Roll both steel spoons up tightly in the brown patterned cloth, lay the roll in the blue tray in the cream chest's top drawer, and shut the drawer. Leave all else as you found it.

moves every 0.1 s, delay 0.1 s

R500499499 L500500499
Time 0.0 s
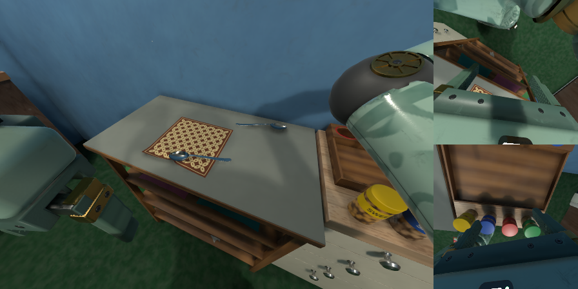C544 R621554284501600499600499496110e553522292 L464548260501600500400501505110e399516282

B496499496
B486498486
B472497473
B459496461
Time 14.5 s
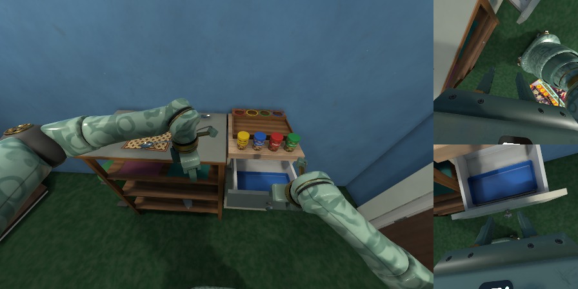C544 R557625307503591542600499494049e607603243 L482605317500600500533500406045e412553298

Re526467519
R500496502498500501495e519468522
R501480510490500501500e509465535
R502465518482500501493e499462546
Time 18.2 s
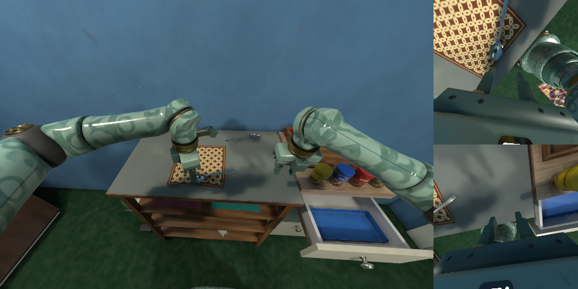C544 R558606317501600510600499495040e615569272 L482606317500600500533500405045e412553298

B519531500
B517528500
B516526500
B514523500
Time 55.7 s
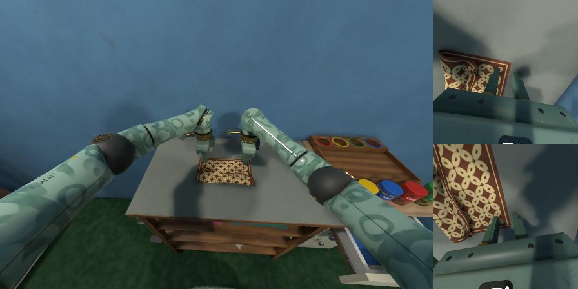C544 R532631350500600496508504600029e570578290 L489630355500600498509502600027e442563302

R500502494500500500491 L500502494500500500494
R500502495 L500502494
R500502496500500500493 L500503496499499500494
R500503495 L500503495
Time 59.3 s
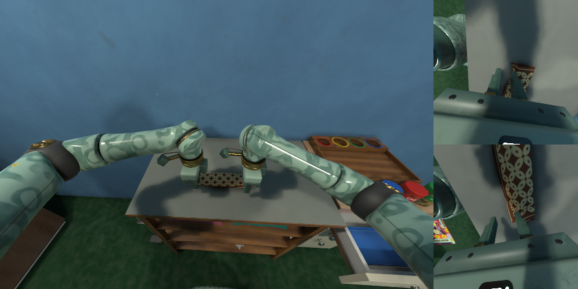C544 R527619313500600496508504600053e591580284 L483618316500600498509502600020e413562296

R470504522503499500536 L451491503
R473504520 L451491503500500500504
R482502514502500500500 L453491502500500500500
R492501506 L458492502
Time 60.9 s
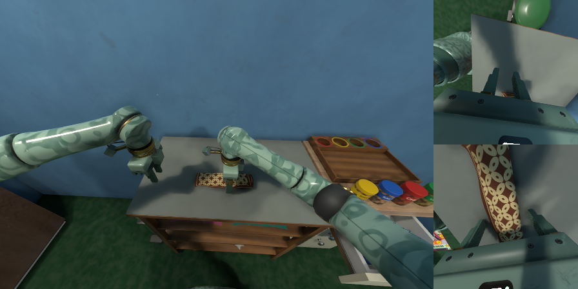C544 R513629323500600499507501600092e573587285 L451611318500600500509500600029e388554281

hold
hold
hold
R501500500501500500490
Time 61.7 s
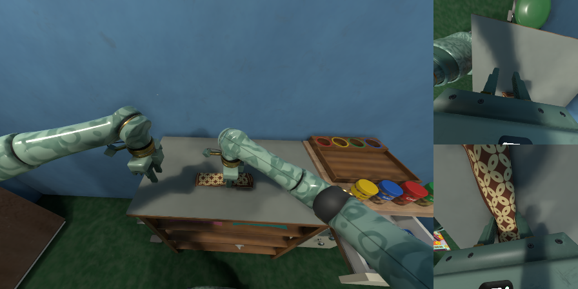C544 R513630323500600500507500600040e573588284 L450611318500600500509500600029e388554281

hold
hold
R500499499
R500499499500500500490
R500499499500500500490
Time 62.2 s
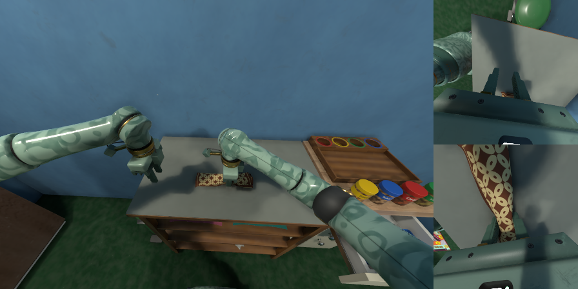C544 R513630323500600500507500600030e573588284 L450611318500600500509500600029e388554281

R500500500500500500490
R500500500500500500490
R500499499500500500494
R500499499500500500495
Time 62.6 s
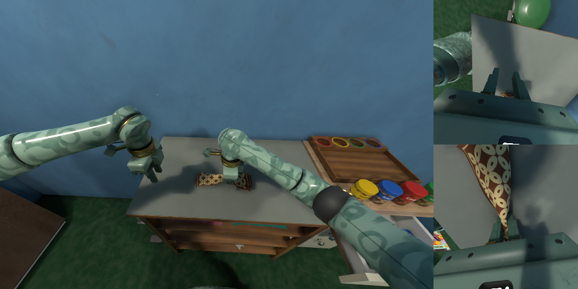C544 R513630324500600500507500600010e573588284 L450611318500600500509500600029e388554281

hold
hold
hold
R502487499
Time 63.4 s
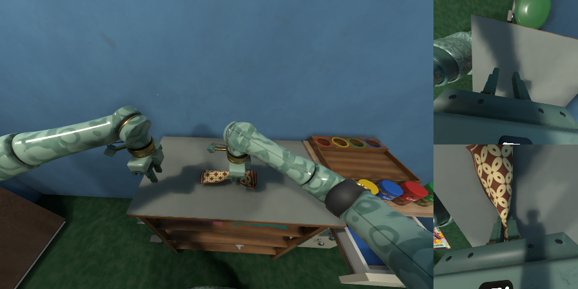C544 R520622321500600501507499600008e579583286 L451611318500600500509500600029e388554281

R552487475e552493482
R554491474e552493476
R554494474e550493471
R554497474e547493465
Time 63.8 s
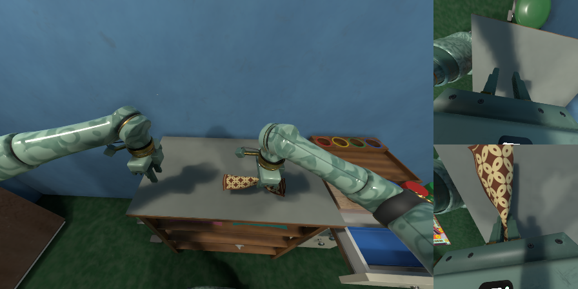C544 R542616311499600501507499600008e601580278 L450611318500600500509500600029e388554281

R555500474e545493459
R555500474e542492454
R555500474
R556500474
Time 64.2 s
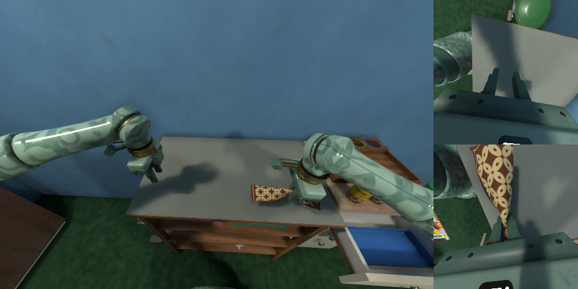C544 R565616300499600500507500600008e621577261 L450611318500600500509500600029e388554281

R555500474
R555500474
R554500474499500499500
R554501476
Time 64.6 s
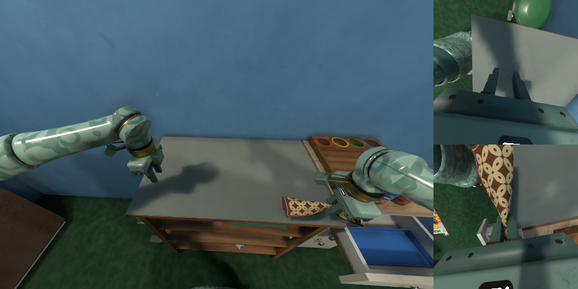C544 R589616289499600500508500600008e636566237 L450611318500600500509500600029e388554281

R554503479499499499500
R554506484500498499500
R556508488
R557510490500499500500
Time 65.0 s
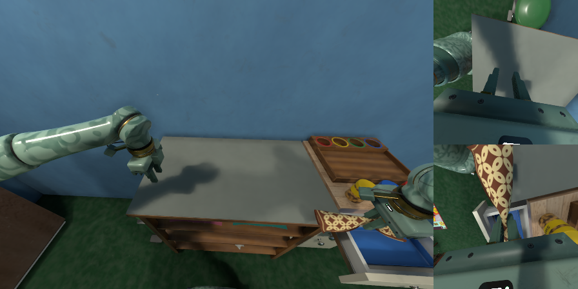C544 R613619281500600499507501600008e641534223 L450611318500600500509500600029e388554281

R557512490
R557513490500499500500
R555513491
R549515493
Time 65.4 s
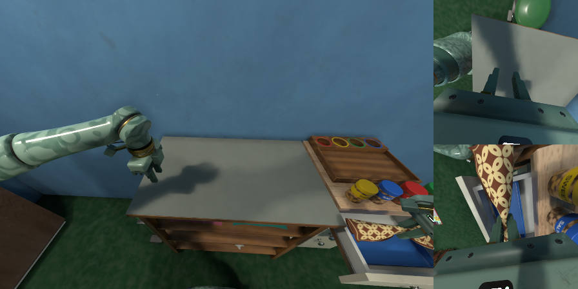C544 R639625277499600500506500600008e640524220 L450611318500600500509500600029e388554281

R542518494500499500500
R533520496
R524520498
R513513499
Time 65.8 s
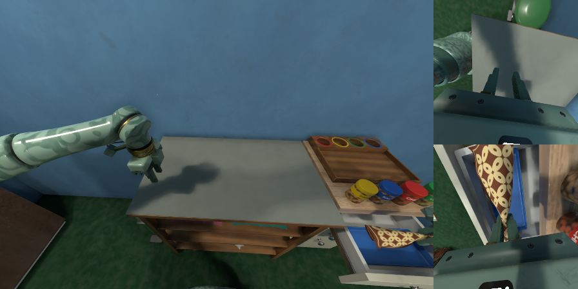C544 R656633275499600500505500600008e641530220 L450611318500600500509500600029e388554281

R503505499
hold
hold
hold
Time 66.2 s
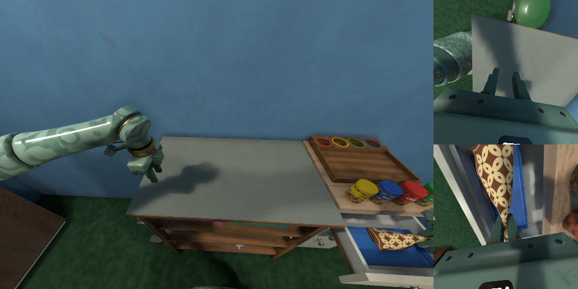C544 R658635274499600500505500600009e641534221 L450611318500600500509500600029e388554281

hold
R499499501
hold
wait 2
R497516503
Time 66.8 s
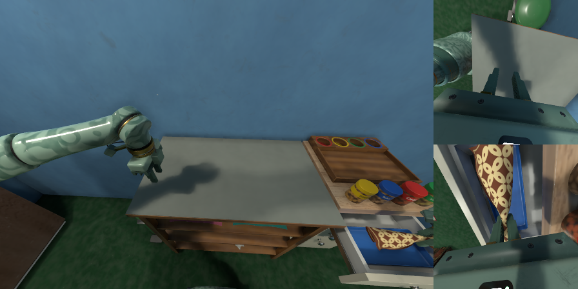C544 R658635275499600500505500600009e641534221 L450611318500600500509500600029e388554281

R496533505
R497538505
R498533503
R498530501
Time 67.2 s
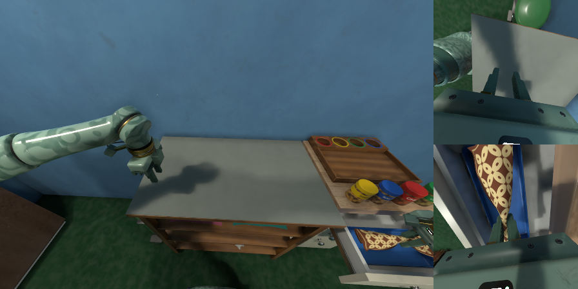C544 R656648276499600499505501600008e641544223 L450611318500600500509500600029e387554281

R499529500
R500529500
R500526500
R500515500
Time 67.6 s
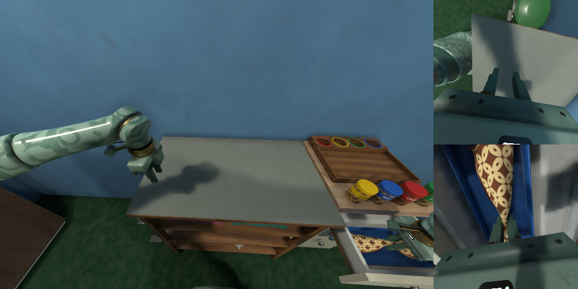C544 R656661276499600500505500600008e640556225 L450611318500600500509500600029e388554281

R500504500
hold
hold
R500500500
R500502500
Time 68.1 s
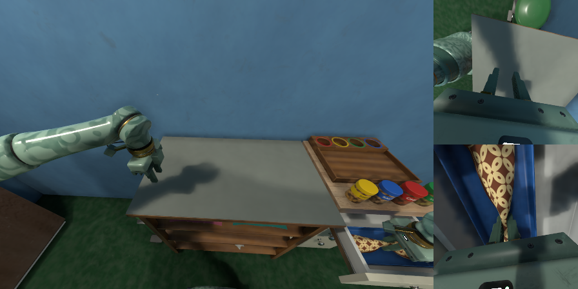C544 R656664277499600500505500600008e639560226 L450611318500600500509500600029e388554281

R500503500
R500504500
R500499500
hold
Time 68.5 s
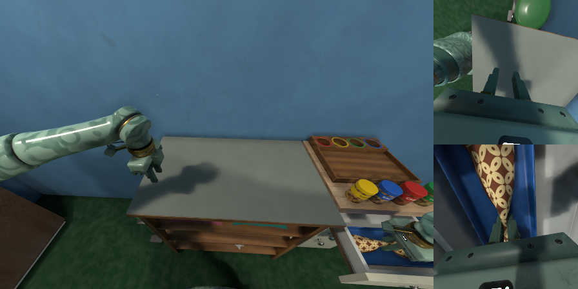C544 R657665277500600500505500600008e639561226 L451611318500600500509500600029e388554281

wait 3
R500500499
R500499499
R500498499
R500497500500500500514
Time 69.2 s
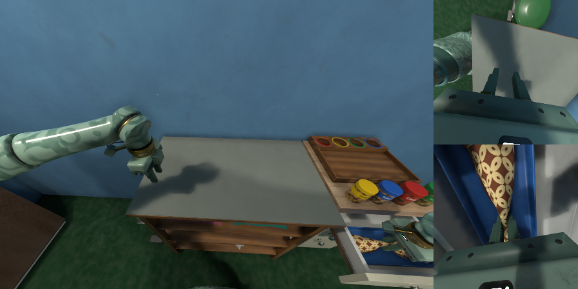C544 R656665277499600500505500600008e639560226 L450611318500600500509500600029e388554281

hold
hold
hold
R500495499
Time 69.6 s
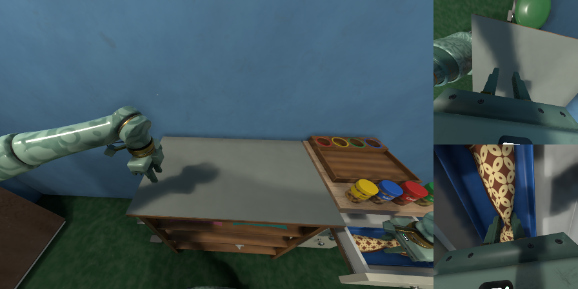C544 R656664277499600500505500600022e639560226 L450611318500600500509500600029e388554281

R499486499
R499475499
R500463499
R500454499
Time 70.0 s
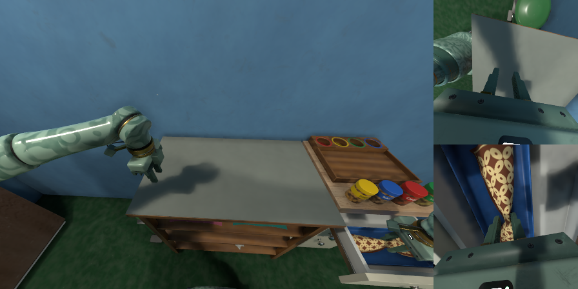C544 R656658277500600500505500600022e640555225 L450611318500600500509500600029e388554281

R499450499500500500500
R499457499
R500477499
hold
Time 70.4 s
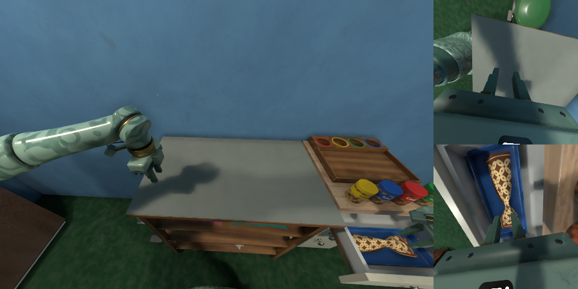C544 R656639277500600500505500600022e642537222 L451611318500600500509500600029e388554281

R500500500
hold
R499500492501499498493
R496500473504499493500
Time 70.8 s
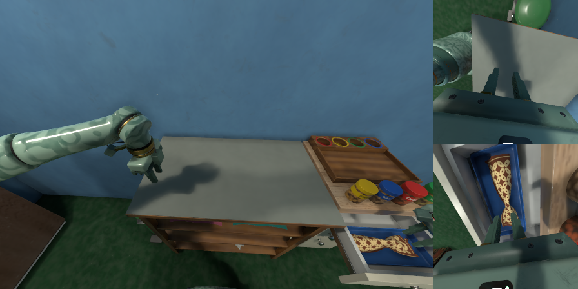C544 R656637277500600500505500600022e641536222 L450611318500600500509500600029e388554281

R494500458506499489494
R493499455507498489500e492462491
R493499458507498490500e493475484
R494499458507498490500e494488472
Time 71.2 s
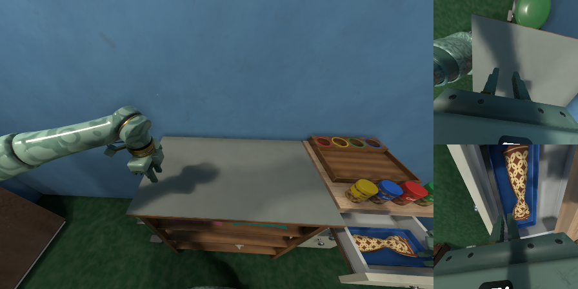C544 R655637262514599508502492600009e639521219 L451611318500600500509500600029e388554281

R494500457507498489491e493496461
R495507458507499488500e494510456
R496517461508499487500e496523458
R498527470508499487500
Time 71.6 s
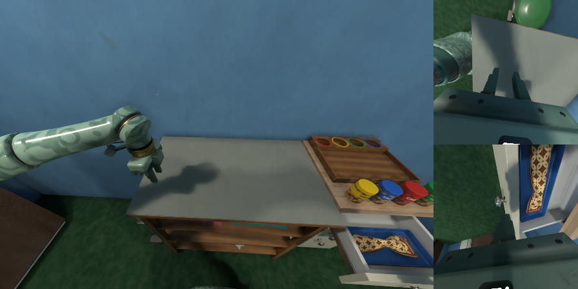C544 R652637243529594518497482598000e636519203 L450611318500600500509500600029e388554281

R499535480506499489500
R500538492504499493500e511536520
R500537501e513530538
R500527508e509522535
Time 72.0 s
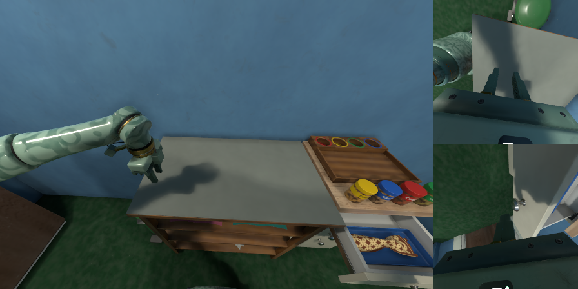C544 R652652234543586528492473596000e638535200 L450611318500600500509500600029e388554281

R500513515e504513523
R501504519501499500500e502506514
R501501521502498500500e501504510
R502500529505497500500
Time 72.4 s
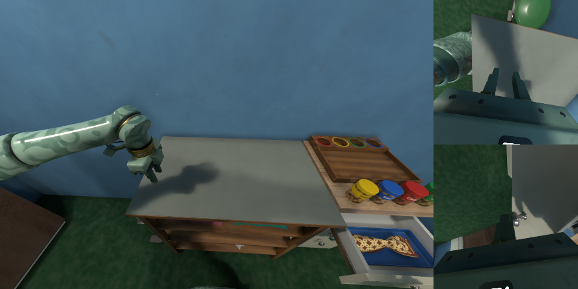C544 R652659240543586529491473596000e641541211 L450610318500600500509500600029e388554281

R503500539508496500500
R503500548511495499500
R504499554512494499500
R504499556513494499500
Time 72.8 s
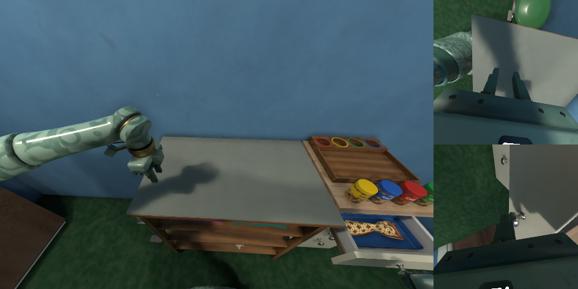C544 R653660255541582540486463592000e641545216 L451611318500600500509500600029e388554281

R504499556513494499500
R503498551511495499500
R503498544508496499500
R502499535505498500500
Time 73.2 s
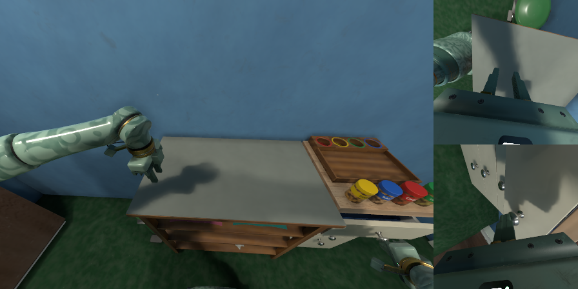C544 R654660279538573557478447582000e641552224 L450611318500600500509500600029e388554281

R501499527
R501499519
R501499514
R500499509
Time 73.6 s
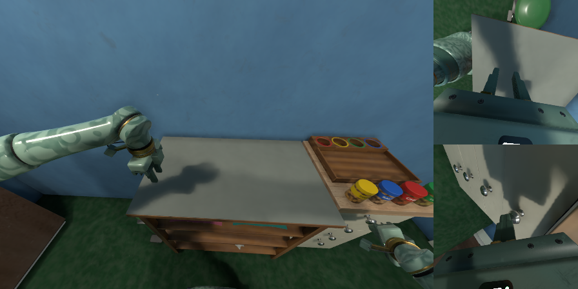C544 R655660292537570561476443579000e640555229 L450611318500600500509500600029e388554281

R500499506
R500499506
hold
hold
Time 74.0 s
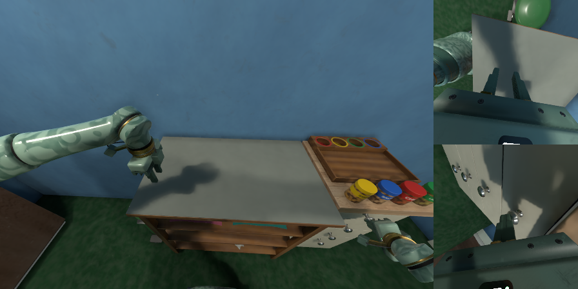C544 R655660294537571560477444580000e640555231 L450611318500600500509500600029e388554281

hold
R500498499
R499495490501499500520
R498487475
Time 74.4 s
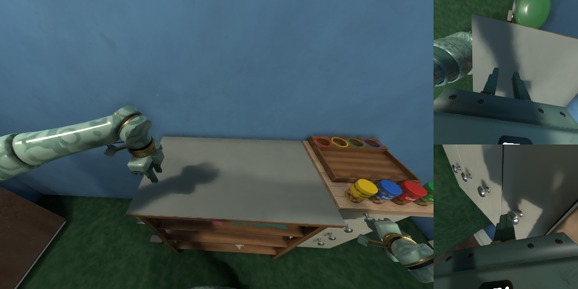C544 R655660294537571561477444579000e640555230 L450611318500600500509500600029e388554281

R498479463501500500537
R498474464
R498474471
R499483483
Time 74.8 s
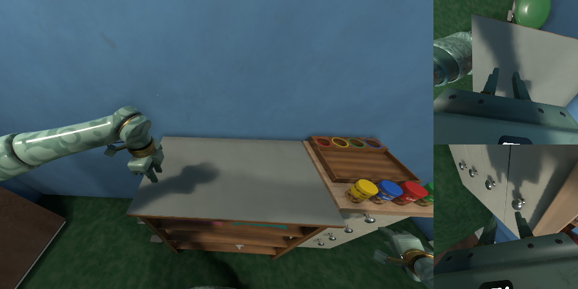C544 R654652281536570561476443579040e641547219 L450611318500600500509500600029e388554281

hold
hold
hold
hold
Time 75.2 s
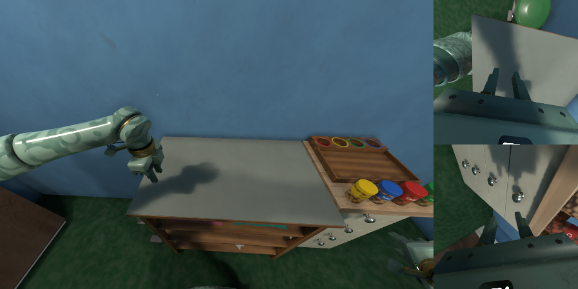C544 R654648277536570561476443579040e641542214 L450611318500600500509500600029e388554281

hold
hold
R501500499
hold
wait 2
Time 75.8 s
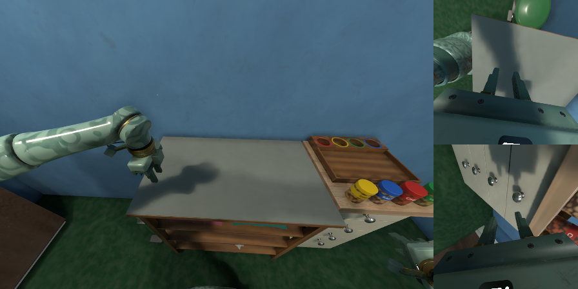C544 R654648276536570561476443579040e641542214 L450611318500600500509500600029e388554281

hold
hold
hold
hold
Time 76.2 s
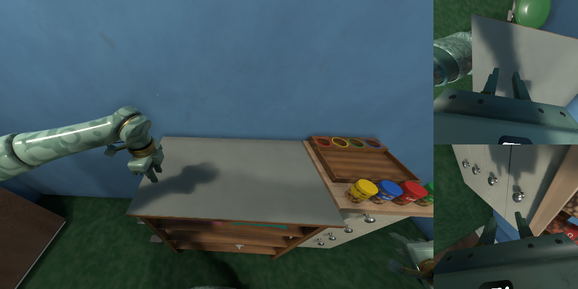C544 R654648276536570561476443579040e641542214 L450611318500600500509500600029e388554281

hold
hold
hold
hold
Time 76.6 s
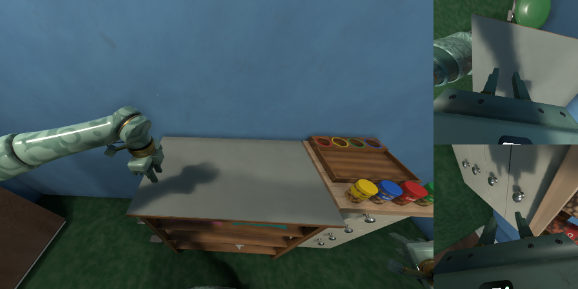C544 R654648276536570561476443579040e641542214 L450611318500600500509500600029e388554281

done
